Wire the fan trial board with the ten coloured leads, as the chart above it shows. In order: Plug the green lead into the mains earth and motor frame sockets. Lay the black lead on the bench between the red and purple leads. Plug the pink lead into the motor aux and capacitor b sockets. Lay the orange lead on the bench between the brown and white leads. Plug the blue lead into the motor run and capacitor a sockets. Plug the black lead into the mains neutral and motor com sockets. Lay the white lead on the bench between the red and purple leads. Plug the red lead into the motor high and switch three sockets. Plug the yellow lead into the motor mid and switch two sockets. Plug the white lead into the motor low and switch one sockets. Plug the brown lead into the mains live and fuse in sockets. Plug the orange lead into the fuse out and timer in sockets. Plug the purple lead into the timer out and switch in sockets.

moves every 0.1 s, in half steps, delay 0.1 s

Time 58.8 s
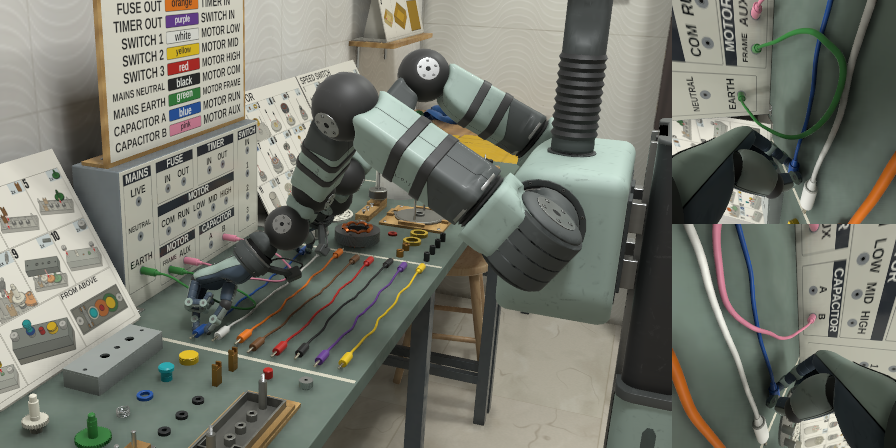C519 R488637624520580557407498536000t512530604i513550606m505536560r492534553e542548601 L455639535478581446593501463001t512470605i513450606m506464561r492466554e508548515

Rr500500498 Lm500500497r500500498
Li502515495r500500498
Rm500500497r500500498 Lm500500497r500500498
hold
Lm500500497r500500498
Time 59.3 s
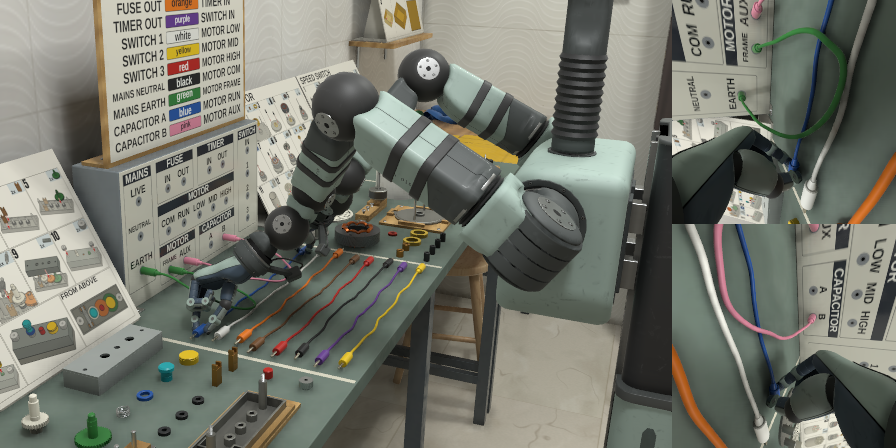C519 R488637624520580557407498536000t512530604i513550606m505536557r492534551e542548601 L455639535477581446593501463000t513470604i513450606m506463557r492466551e508548515

Rm500500498r500501498
hold
Lm500499498r500499499
Rm500501499r500501499
R506500498 L506500498
R513482495 L513484495
R526464490 L526464490r500499499
R562458476t501508498i502489496r500501499 L557458480t501492498i502510497
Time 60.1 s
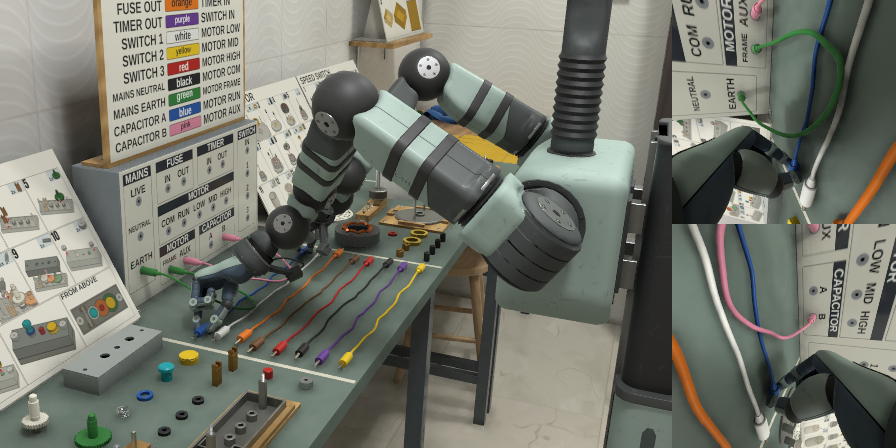C519 R489637623521580556407499536001t512530604i513549606m505538553r492536547e542547601 L455638534478581445593500463001t513470604i513451606m506462553r492465548e508547515

R593462464t501505499i501492498m500500501r500501500 L588464468t500495499i501507498m500500501
R597452462t501506498i501491497r500500501 L594456466t500494498m500500502r500500501
R582440468498498501500t501509497e555436481 L577440472500502500500t501492497i501508497
R538436481499486503500t501511497i502490497e561438498 L538426494502516499500t501490497i501509497
R499436492497470503500t501512496i502489496e562452527 L506418515504530500500t501489497i501511497m500500499
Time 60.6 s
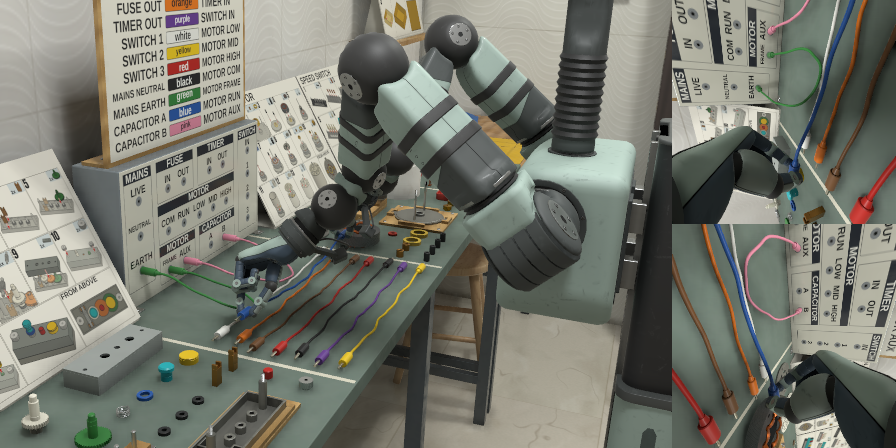C519 R509624616519580556406498535002t513528605i513548606m505538554r492536548e554532598 L474626527477581446593501462002t513471605i513451606m506462554r492465548e517533509

R479458495495458504500t501511497i502490497m500500499r500500499 L489432528507542502500t501491497i501509497r500500499
R474478495494452507500t501507498i501492497m500500501 L490452534507548502500t501494498i501507498m500501500r499500500
R469490493495452508500r500500501 L490468540509550501500t501493498i501508497m500500501r500500501
R466492490494450507500r500499502 L489474549510550503500t501493498i501507498m500500502
R460492485494450507500i501492498m500500501 L488478556510550503500
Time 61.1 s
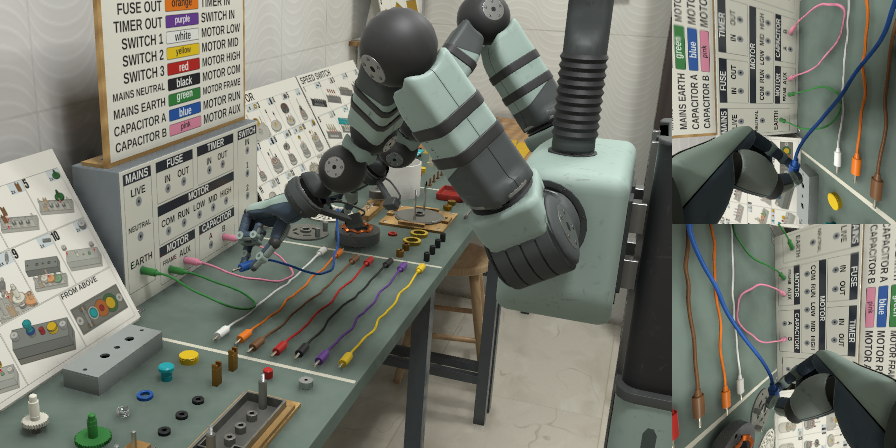C519 R503614614494583556400494499002t513529605i513549606m505538554r492536548e567525611 L473611535459584463572505430002t513471604i513451606m506463554r491465548e522526487

R454490486495450508500 L487482565510550503500t501492498i501508498
R449490485495450508500t501509497i501490497 L483486573510550503500t501491497i502510497
R445492485495450508500t502510497i502489496r500501499 L480488576508550503500t501490497i502511496m500500499r500500499e471534479
R441498486495450508500t502511497i502488496m500500499 L478492577508552503500t501488497i502512496m500500498e469534493
R436504490495450508500t502513496i502487495m500500498r500501498 L475496578510552503500t502487496i502512496r500499498
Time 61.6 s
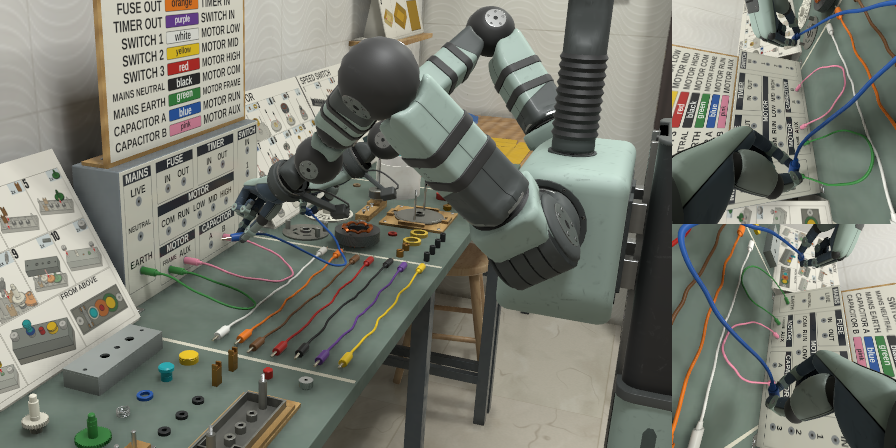C519 R489612609466584543412487455002t513529604i513549606m505538555r492535549e574533633 L468606554447584493533513406002t513471604i513451606m506463556r492465549e516533475

R431514494495450508500i502486495 L468500577510550503500i502513495m500500498
R428528496495448508500 L461506575509552501500
R422548503495448508500m500500499 L452516575509552501500
R417562508496450506500 L446526570510550503500
R431562510498460505500 L450530554507540502500
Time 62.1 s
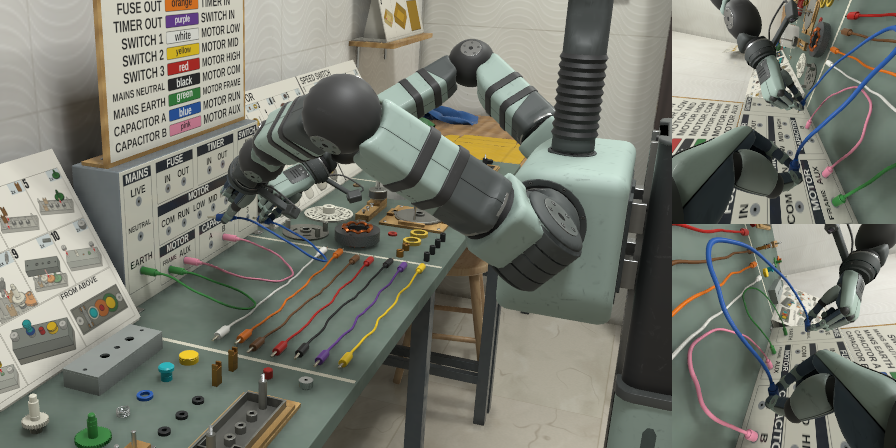C519 R469618607445582518443479421001t513529605i513548606m505538553r492536547e566550642 L458607576450583525486521403001t513471605i513451606m506462553r492464547e505545481

R449552507498470505500 L462530536505530502500
R471536503497480503500 L479524519505520502500
R486524501499490503500 L490518508503512501500
R496510500499496503500t501511496i502489496 L497508503t501489496i502511496
Rt501508498i502492498 Lt501493498i501507498
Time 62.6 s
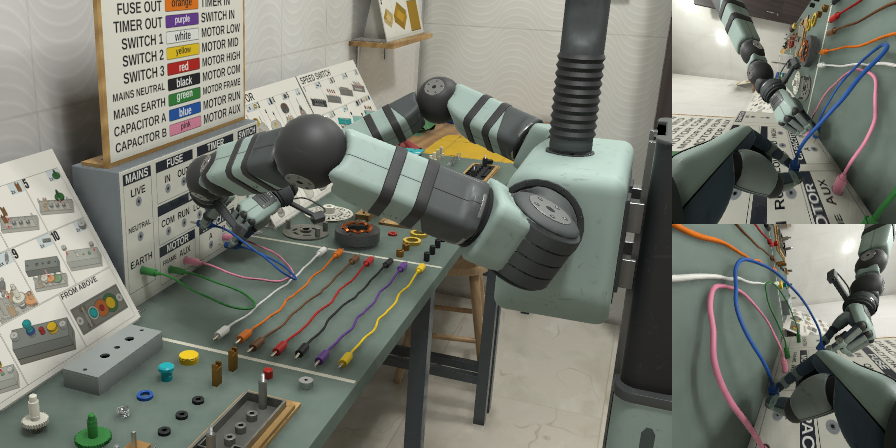C519 R456631609441580502465476409001t513529605i513548606m505538553r492536547e554566640 L449614586458581541462525411001t513471605i513451606m506462553r492464547e498558491

Rt501507498i501493498m500500501r500500501 L502500499t501494498i501506498m500500501r500501501
Rm500500502r500499502 Lt501493498m500500502r500501502
hold
Rm500499502 Lm500500502
hold
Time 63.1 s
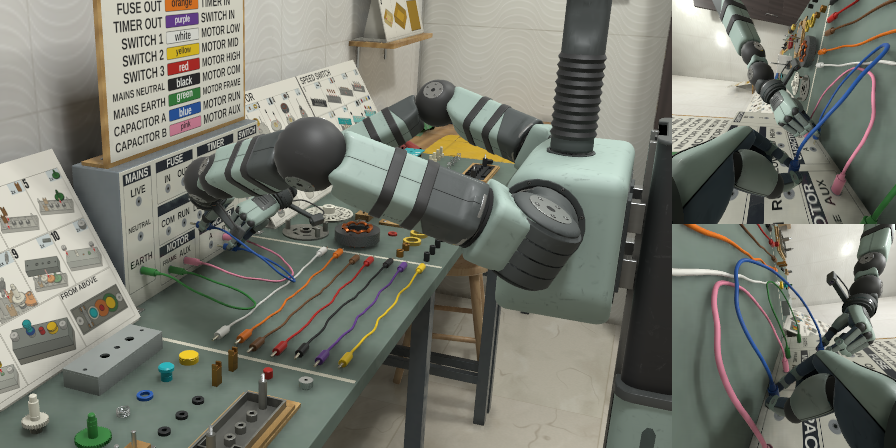C519 R455631609440580501466476409002t513529605i513549606m505538554r492535549e554567640 L448615587458581541462525411002t513471605i513450606m506463555r492465549e498558491

hold
hold
R497500499503502503500 L496498501503496501500
R491500499504502505500 L491498504503492503500
R489498500 L491498504
R492498501 L493500503
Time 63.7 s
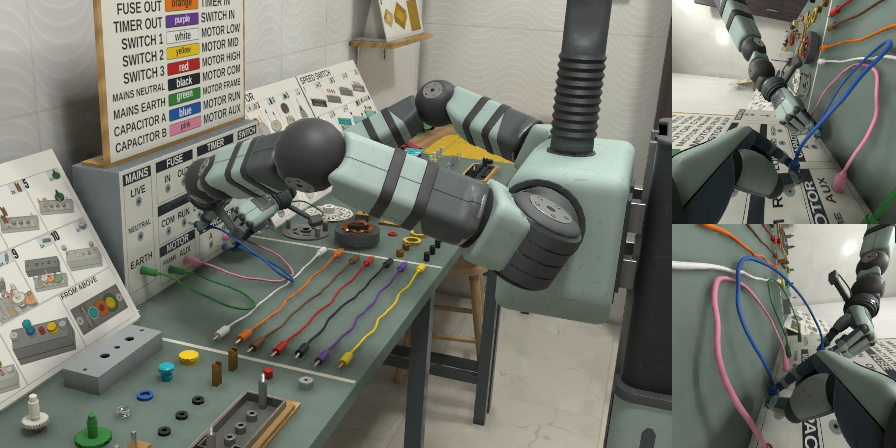C519 R454631609439579503465477409001t513529605i513549606m506537556r492535549e553567639 L447615587456580541464526410002t513471605i513450606m506463556r492465549e498559492

R494498502 L494498502
R494498502 L496498501
L498498501
hold
hold
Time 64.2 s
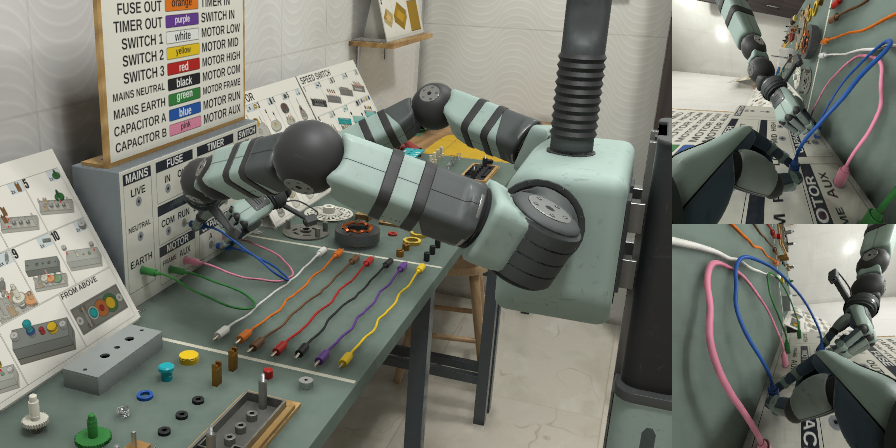C519 R452631610438579503465476409001t513529605i513549606m506537556r492535549e552568638 L445615588455580540465526410002t513471605i513450606m506463556r492465549e497560493

hold
R500500500501502502500t501511497i502489497 L502498499500498500500t501489497i501510497
R500500500500504504500t501512496i502488496m500501499r500500499 L500498500498496501500t501488496i501511496m500500499r500500499
R498500501m500501498r500501498 L497498499m500500498
R497498503 L496498500i502512496r500499498
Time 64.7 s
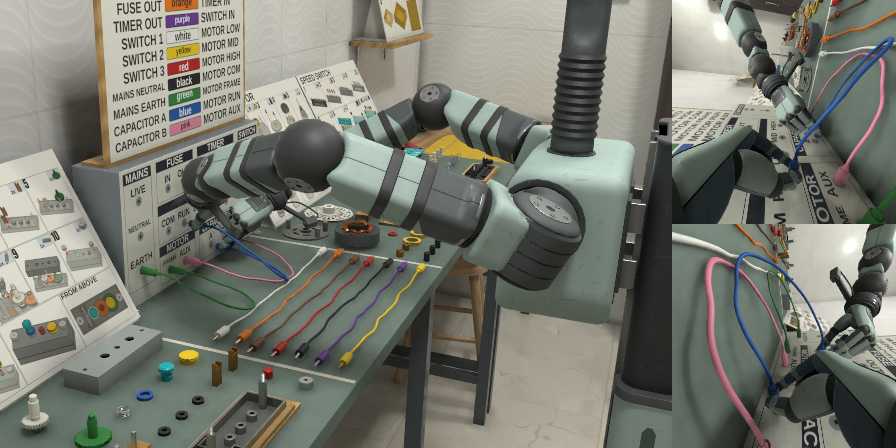C519 R452631610437578504464476410001t513529605i513549606m506537555r492535549e552568638 L445615588454580539466525409001t513470604i513450606m506462555r492465549e497559493

R495498504m500500498 L494500500m500500498
R493498503t501514495i502486495 L494500500t501487496i502514496
R493500503t502516495i503484494m500500499 L492500501t502485495i503516495
R493500505t502518494i503482493 L492500501t501483493i503518493
R493500505t502520492i504480491 L492500501t501481492i503520491
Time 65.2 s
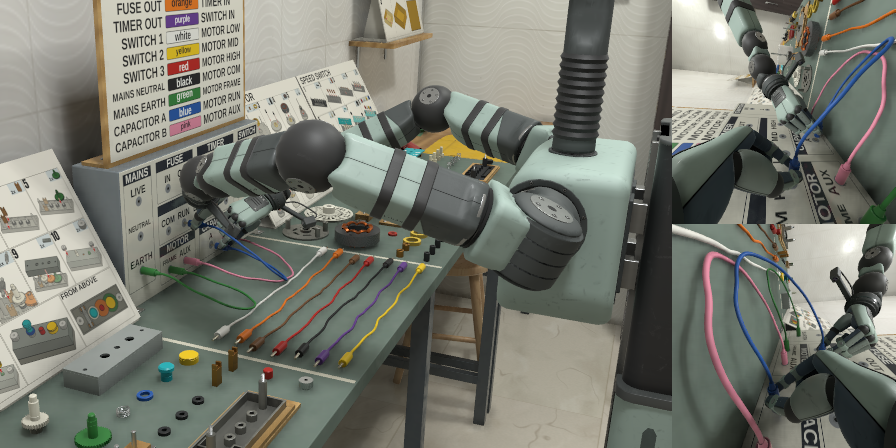C519 R451631610437578504465476410001t513529605i514549606m506538553r492536547e551570638 L444615588455580539466525409001t514470605i514451606m506462553r492464547e497560495

R493498503t502522491i503478490 L492500501t501479491i504522490
Ri505477489 Lt502478491i504522490
Li501522490
Lt502479491
hold
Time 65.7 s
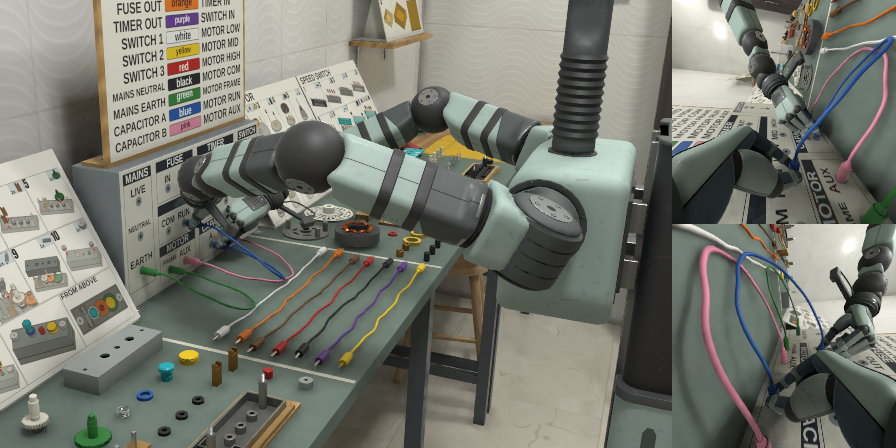C519 R450631610437578504465475410001t513529605i513548606m506538553r492536547e551570638 L443615589455580539466525409000t513470604i514451606m506462553r492464547e497560495

R499500503 L497500499
hold
hold
Rt502526488i505475488 L493500498t503475488i504525488
R500500504t503531484i506470483 L489500498t504470484i506530483
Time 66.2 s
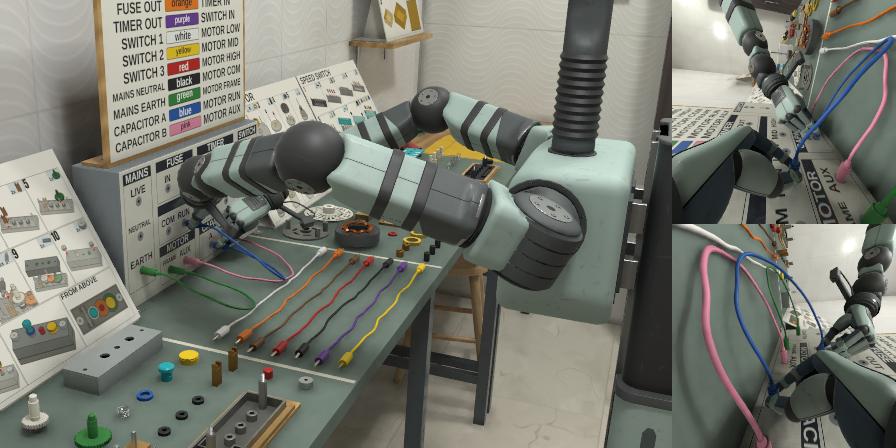C519 R450631610437578504465475410001t513529605i513548606m506538553r492536547e551570638 L443615589455580539466525409000t513470604i514451606m506462553r492464547e497560495

Rt504532483i507469482 L485500499t504469483i506531482
L482500498
Ri507468481 L480500499t503470484
L478500500
L476500499
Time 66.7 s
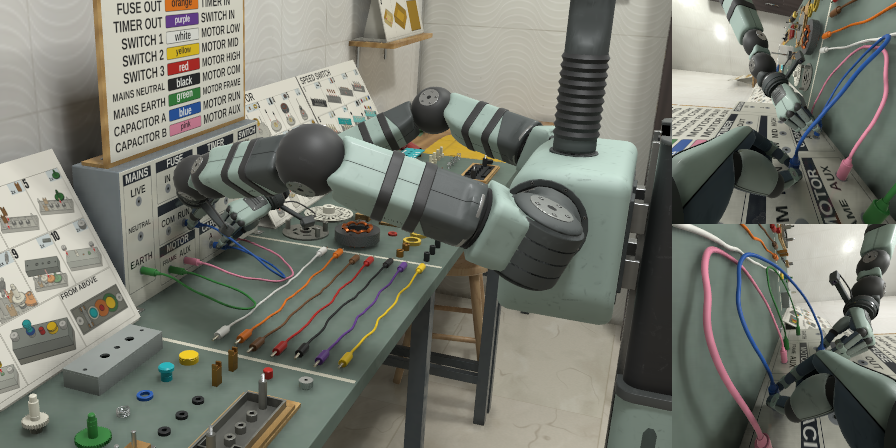C519 R450631611437577504465475410000t512530604i513548606m506538553r492536547e551570638 L442615589455580539465525410000t515469604i513451606m506462553r492464547e497562496

R497500503 L478500498
L481500496
R496500506
R492500507 L486500497
R487500510 L491502499
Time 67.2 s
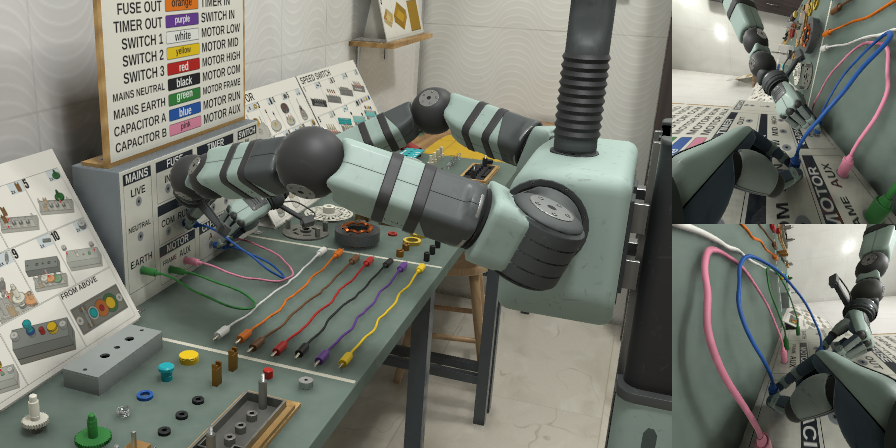C519 R450631611437578503465475410000t513531604i513548606m506538553r492536547e551571637 L441615589456580540465525410000t516469604i513451606m506462553r492464547e497563498

R484500513 L494502500t500471484i507533481
R482500514 L496502501
R482500515 L496502501
R484500515
R486500514
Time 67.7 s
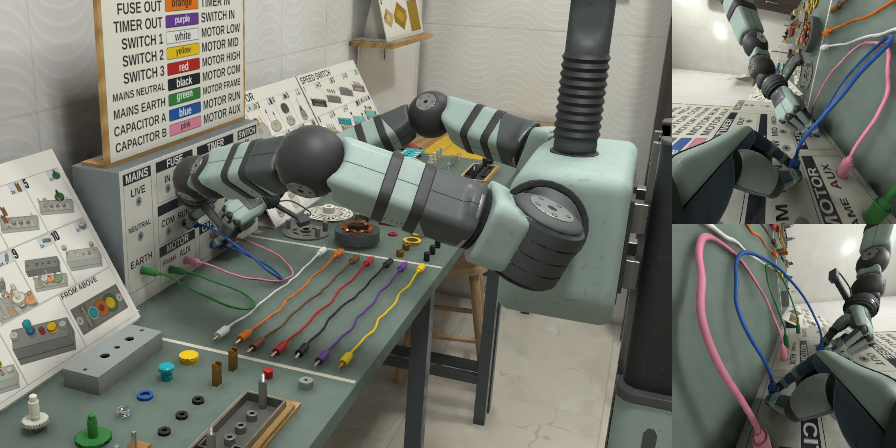C519 R448631611437578503465475409000t514531604i513548606m506538553r492536547e549572636 L441615589455580539466525409000t515469604i513451606m506462553r492464547e497562497

hold
R488500513
hold
R490500513t501523489i505474487 Lt500477489i505525488
R497500510t500508497i501490497 L497500499t500492497i502509497
R505500507t500499500i500501500 L501500497t500501500i500499500
R507500506
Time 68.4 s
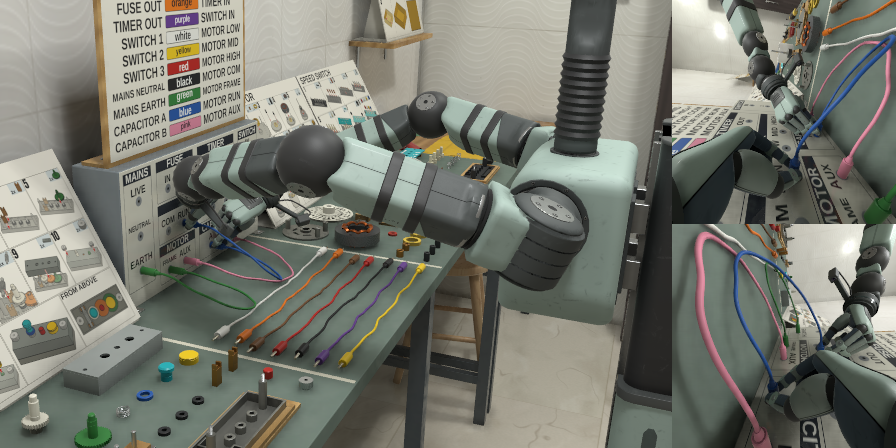C519 R448631611437578503465475410000t515531604i513550606m506538553r492536547e549572636 L441615589455580539466525409000t514469604i513451606m506462553r492464547e497562497

R506496504t500499500 L504498499t500501500i499500500
R513478499502502499500t500498500i500498499 L512484493500498500500t500501500i500500499
R524454495502504499500t500496500i500500499e522464513 L523466487500496500500t500503500i500498500
R539424491501512497500t499493500i499504498m500499502r500499502 L534450476498490501500t499506500i499494499m500500502r500501502e514460464
R551404489501518497500t498494500i499506499m500500504r500498505 L543448466497482499500i500495499m500502504r500501504
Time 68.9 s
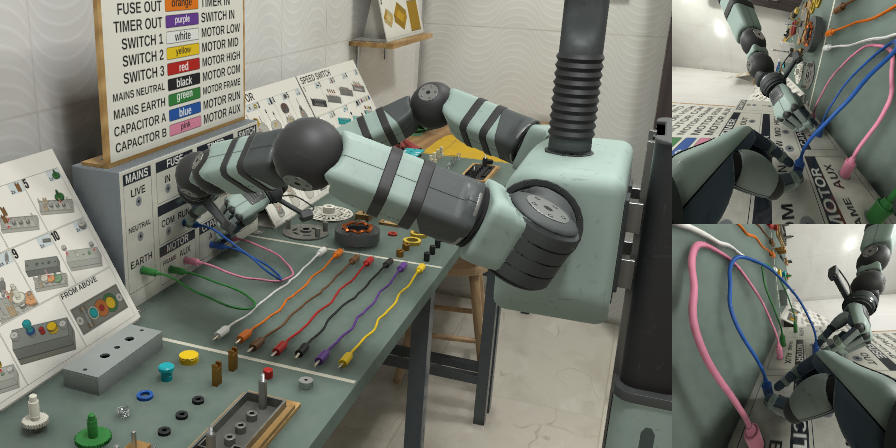C519 R450627612437578505463476410003t515528604i513551606m506538553r492536547e553566639 L443612588454580538467525409004t514472604i513448606m506462553r492464547e498558494

R560400489503528497500i499504500m500498505r500498506 L547454454497472497500i500497499m500501506r500501504
R564414492502536493500i500501500m500500506r500499505 L544466447495464498500t499501500m500500503r500501505
R565436496503542492500m500500504r500500503 L542476443493458498500m500500502r500501504
R564456499503546492500t499500500m500501503r500500502 L541484441490454497500i500501500m499500502r500501504
R565472501503548492500 L539490440490452495500
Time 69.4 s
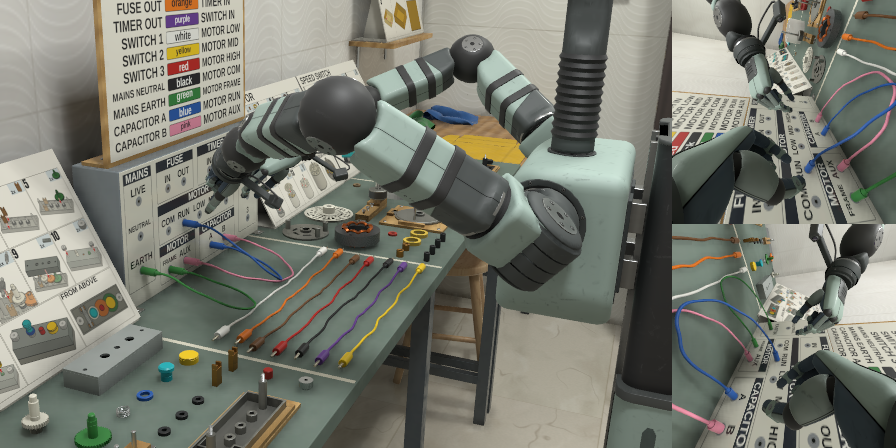C519 R466605611445580523439479424011t513523604i513556605m506536559r492534554e569543640 L454602575447582521494521402011t513477604i513443605m506464558r492465553e506543481

R565482501503548490500m500500502r500500501e523450465 L539492440492452495500
R563488501505548490500e513454456 L537494441492452497500m500500502
R561492502505548492500 L537496441490452497500
R561498502505548492500 L536500439490452497500m500500502
R563500503503548492500 L536502439492452497500
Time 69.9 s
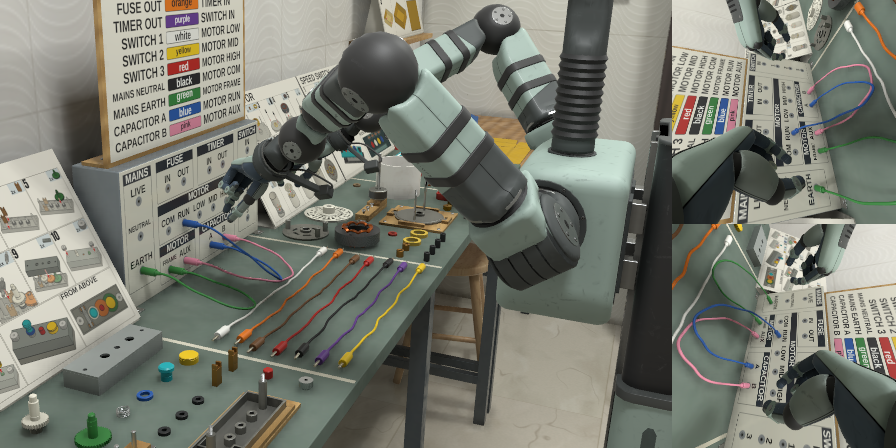C519 R484600612466582546410487458011t513523604i513556605m506537562r492534555e576529630 L463600558447584490538513408010t513477604i513444605m505464561r492466555e517530480

R567506502503550492500 L541506439492452497500m500499501
R569512501503550490500 L543512438490452497500
R573522500503548490500 L548524436490450495500
R578532497503548492500 L554536434492452495500e517488556
R581548494503542492500 L559552436492458497500e507498557
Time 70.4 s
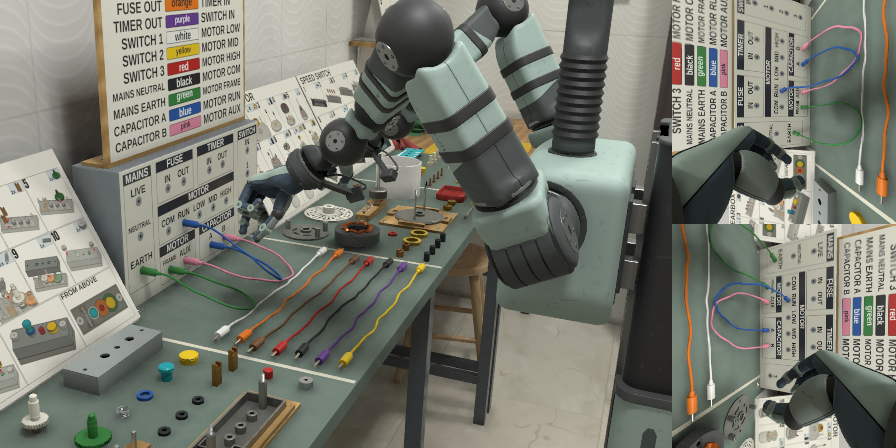C519 R503603613495582557400493501011t513523604i513556605m506537562r492534555e574521611 L474603540460583462574505433011t513477604i513444605m505463562r492466555e528522491

R580562490504536494500 L563568441495464498500e500508566
R575574488502528495500 L562580450495472498500
R568578487500522496500 L557584459495478498500
R554572490501516497500 L546578469497484499500e501530590
R536560494501512497500 L533562479500490500500e506528577
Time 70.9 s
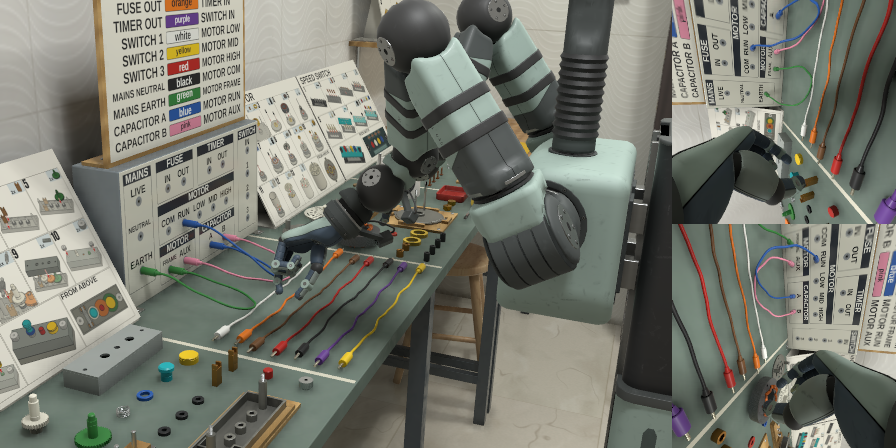C519 R523620611516580557405497531011t513523604i513556605m506537562r492534555e563524594 L490621524475581447591501458011t513477604i513444605m505463562r492466555e527525510

R522544496 L521544488500494500500
R511528496 L511530496
R506514498
L502504499
hold
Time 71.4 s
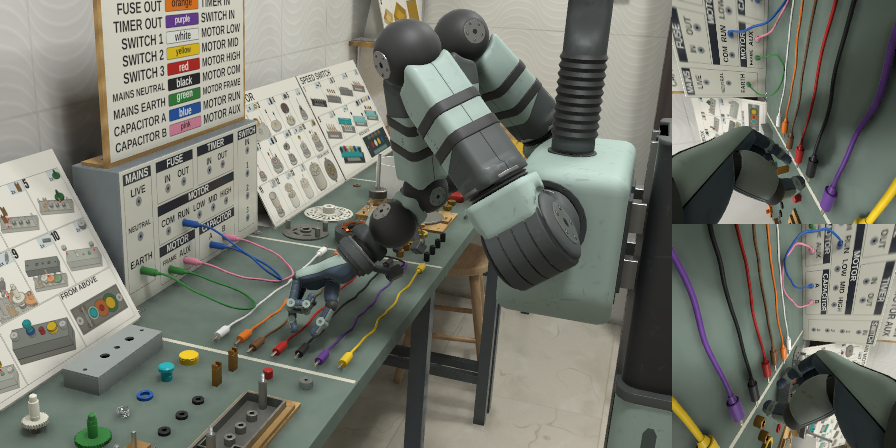C519 R528630610520580557407498536011t513523604i513556605m506537562r492534555e554531587 L495632521478581446593501463011t513477604i513444605m505463562r492466555e528531523

R502498499
R502502499 L502500499
R502514499498502501500 L502512499
R504528499e475526497 L500526500498498501500
R504530499e473530496 L500530500
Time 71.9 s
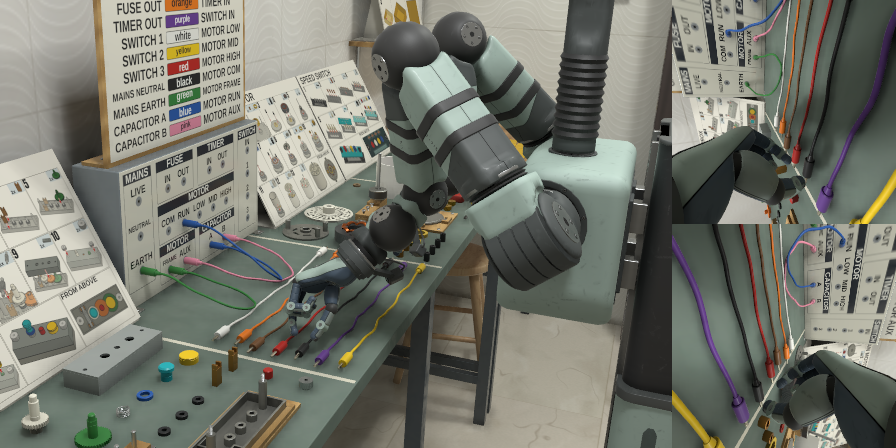C519 R529633610521580556407498536011t513523604i513556605m506537562r492534555e553532587 L495634521478581446593501463011t513477604i513444605m505463562r492466555e527532524

R502526499 L502526499
R502518499 L502518499
R503512497 L502510499
L502504499
hold
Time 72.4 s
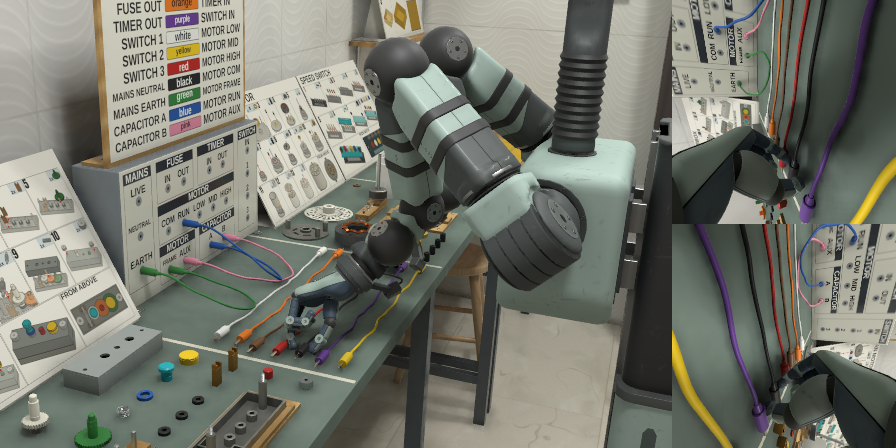C519 R529638610520580556407498536011t512523604i513556605m506537562r492534555e548538585 L494639521478580445593501464011t512477604i513444605m505463562r492466555e525537529

Rt501503500i501497500
Rt501507498i501492498m500500498r500500498
Rt501510498i501490498m500500497
R502502499t501509497i501490497r500500497 Lt501496500i500504500
Rt500503500i500497500m500500497
